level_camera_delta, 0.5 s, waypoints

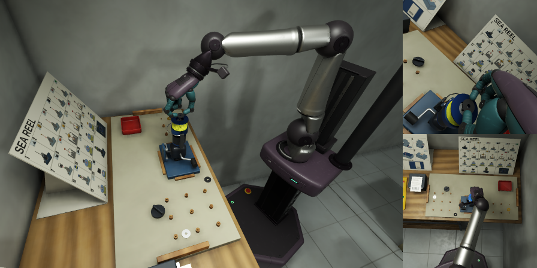R -34 399 558, 1 100 -3, -87 0 -50, 10, tips 18 29 107, 18 63 108, 7 45 65, -10 41 58, -21 41 53. Base. Camera 1484, 6 64 77, 100 -9 0

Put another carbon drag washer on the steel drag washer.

R499503502500500500490t500503498i501496498m500500500r500500500l501499501
